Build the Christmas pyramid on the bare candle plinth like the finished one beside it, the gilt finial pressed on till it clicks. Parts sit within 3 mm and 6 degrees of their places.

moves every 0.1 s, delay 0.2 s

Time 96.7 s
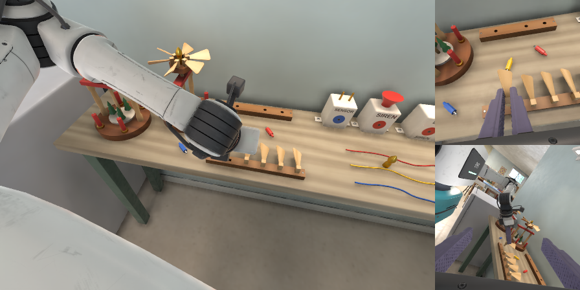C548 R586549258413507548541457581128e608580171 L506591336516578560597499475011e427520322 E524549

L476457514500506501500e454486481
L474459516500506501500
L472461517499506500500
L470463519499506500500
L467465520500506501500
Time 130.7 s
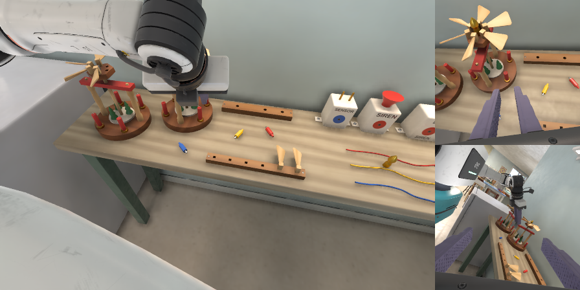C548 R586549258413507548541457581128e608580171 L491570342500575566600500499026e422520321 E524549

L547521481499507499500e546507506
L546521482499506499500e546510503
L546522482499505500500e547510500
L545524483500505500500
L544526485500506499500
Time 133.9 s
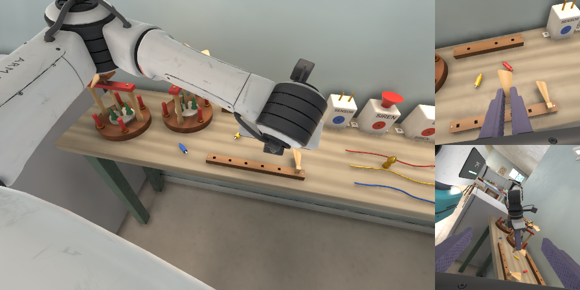C548 R586549258413507548541457580128e608580171 L528583334519577561596500471011e444523324 E524549

L460472518499505501500
L460473518499505501500e442491485
L459474519500505500500
L459475519500506500500
L459475519500506501500
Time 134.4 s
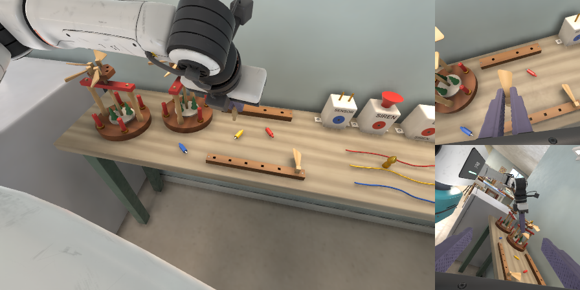C548 R586549258413507548541457581128e608580171 L508569342524577559593500463011e419519320 E524549

L459476519500505501500
L459476519500505500500
L458478520500506500500
L458479520500506501500
L457480520500506501500
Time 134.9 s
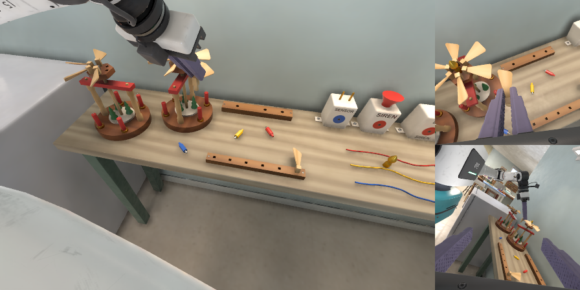C548 R586549258413507548541457580128e608580171 L483554354531577555588499452011e389523303 E524549

L457481521500506501500
L456483521500505501500
L455486521500505501500
L455489522500505501500
L455492523500505500500
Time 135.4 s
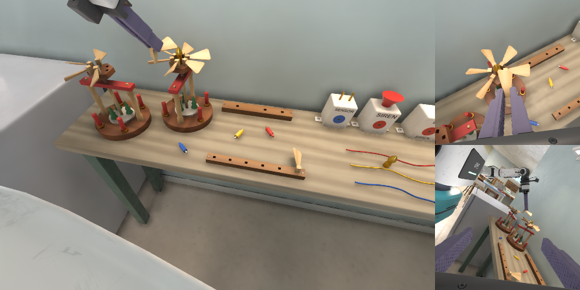C548 R586549258413507548541457580128e608580171 L459543365536578551582500442011e379527293 E524549

L454497524500505500500
L455504524500504501500
L459514522500503501500
L465523519500503501500
L477529513501503501500
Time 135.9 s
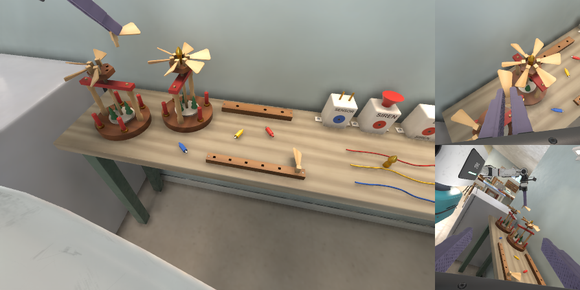C548 R586549258413507548541457580128e608580171 L437541377541578547576499435011e377528290 E524549

L490529506
L497518502
L499506500500500500500
hold
hold
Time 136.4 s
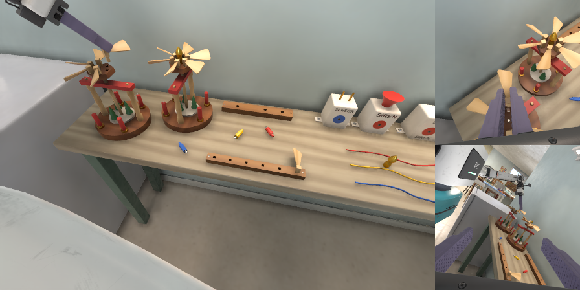C548 R586549258413507548541457581128e608580171 L426554382542578546574500432011e375531286 E524549

L497503499500501501500
L493507498499502501500
L494509499
L498507500
L500506500
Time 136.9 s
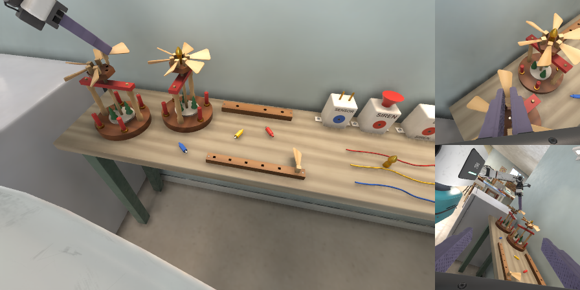C548 R586549258413507548541457581128e608580171 L424556382542579545573500431011e374531286 E524549

L500505500
L500504500
hold
hold
hold
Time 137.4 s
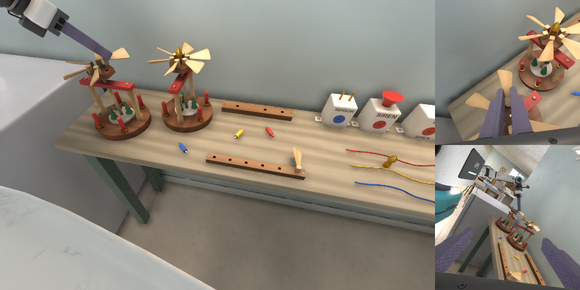C548 R586549258413507548541457581128e608580171 L424559382542579544572500431011e374531285 E524549

L500502500
L500505500
L500507500
L500506500
L500503500
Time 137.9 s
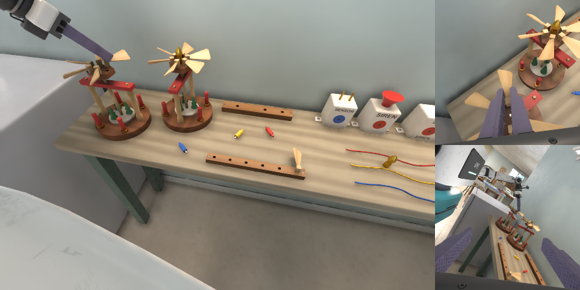C548 R586549258413507548541457581128e608580171 L424560382542579544572500431011e374532285 E524549

hold
hold
L499502501500496500500
L498501502500492500500
L497501502500489500500
L497501503500487500500
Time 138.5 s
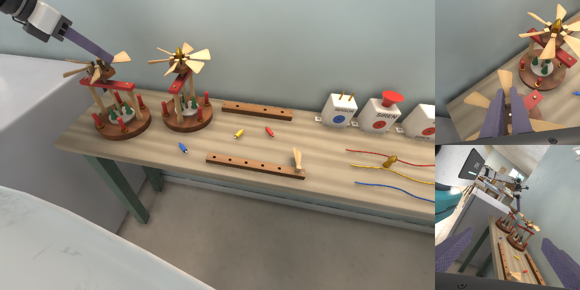C548 R586549258413507548541457580128e608580171 L424561382540579546575500434011e373532284 E524549

L496501503500485500500
L495501503500484500500
L495499502502484499500
L495497501505484499500
L495496501504484499500
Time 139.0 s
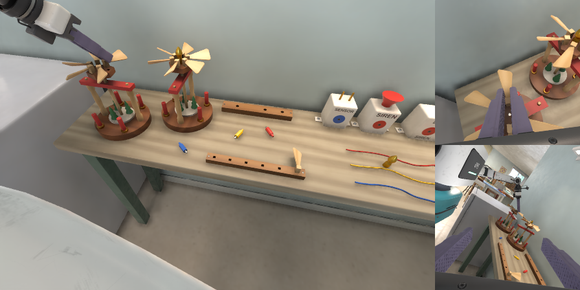C548 R586549258413507548541457580128e608580171 L422561383529579554588500453011e372532282 E524549

L496497501502485499500
L496499502500485500500
L496500501500484500500
L496500501500484500500
L496500500500485500500
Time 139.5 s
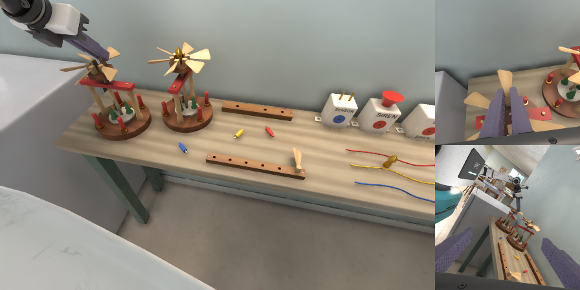C548 R586548258413507548541457581128e608580171 L419560384512576564598501481011e372532281 E524549

L495500500500485500500
L496500500500484500500
L496500499500485500500
L496500499500486500500
L497501499500488500500
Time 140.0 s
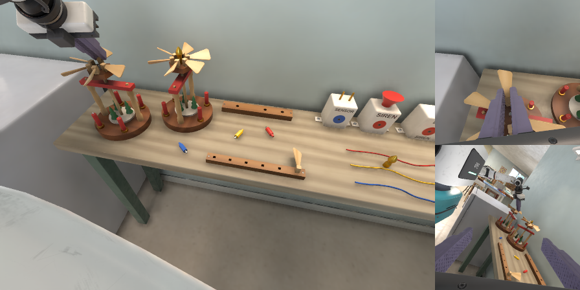C548 R586549258413507548541457581128e608580171 L417560384490576565599501514011e376531288 E524549

L498501500500491500500
L499501500
hold
hold
hold
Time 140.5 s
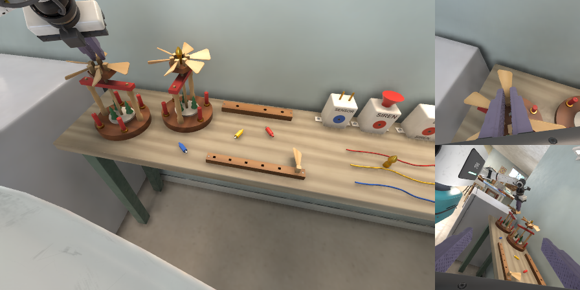C548 R586549258413507548541457581128e608580171 L416560384480575563596500530011e378531291 E524549

L500500500500499500510
L499500500500499500506
hold
L500500500
hold
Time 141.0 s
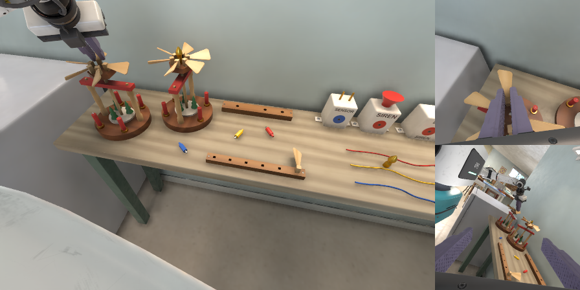C548 R586549258413507548541457581128e608580171 L415560384480575562595500530011e378531291 E524549

hold
hold
hold
L502488495499501500500
L506476489
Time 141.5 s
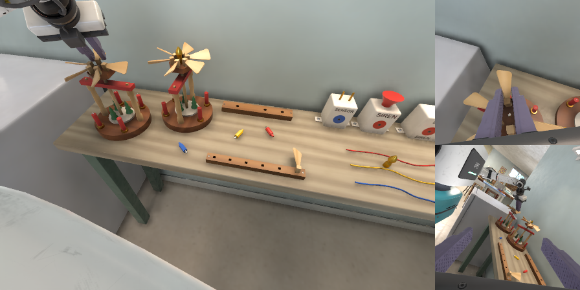C548 R586549258413507548541457581128e608580171 L415560384480575562595500530017e378531291 E524549

L517474482500502500500
L528480477500503500500
L538489474500503500500e509492510
L544498473500503500503
L546503474500504500500
